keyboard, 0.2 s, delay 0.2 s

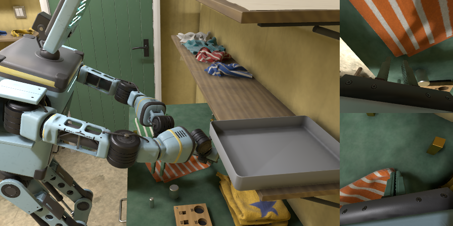R 182 749 966, 33 81 48, 83 -1 -56, 2. L -52 755 896, -12 95 -28, 93 1 -37, 28. Base. Camera 1600, 0 47 88, 100 0 0

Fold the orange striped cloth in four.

R> z2 L> f9 e1
